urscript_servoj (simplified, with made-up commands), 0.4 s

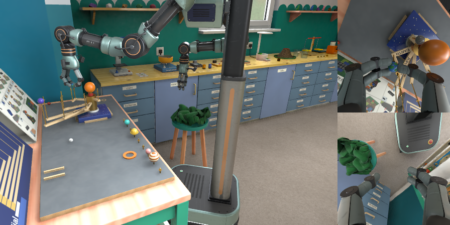R joints -46 4 130 1 -84 -80, 174 -255 46, 0 -3 -100, 13 99 -3, 60, tips 0 -39 146, 12 38 146, -12 38 146. L joints 38 2 64 1 -102 -16, 607 252 154, 1 0 -100, -96 27 -1, 9, tips 0 14 128, 12 -12 130, -12 -12 130. Torso joints 798. Base. Camera -64 1181 477, 21 -90 -39, -97 -23 1
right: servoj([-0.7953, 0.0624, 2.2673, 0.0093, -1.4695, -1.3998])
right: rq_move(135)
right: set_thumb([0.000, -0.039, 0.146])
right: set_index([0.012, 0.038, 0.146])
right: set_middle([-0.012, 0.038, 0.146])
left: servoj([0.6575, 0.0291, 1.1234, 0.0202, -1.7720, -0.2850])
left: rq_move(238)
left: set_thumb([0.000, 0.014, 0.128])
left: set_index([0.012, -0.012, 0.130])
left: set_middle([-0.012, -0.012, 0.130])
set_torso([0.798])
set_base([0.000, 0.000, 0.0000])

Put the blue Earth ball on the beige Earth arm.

right: servoj([-0.7936, 0.0613, 2.2682, 0.0083, -1.4724, -1.4006])
right: rq_move(134)
left: servoj([0.6560, 0.0316, 1.1028, 0.0265, -1.7532, -0.4848])
left: rq_move(255)
left: set_thumb([0.000, -0.001, 0.119])
left: set_index([0.012, 0.004, 0.120])
left: set_middle([-0.012, 0.003, 0.122])
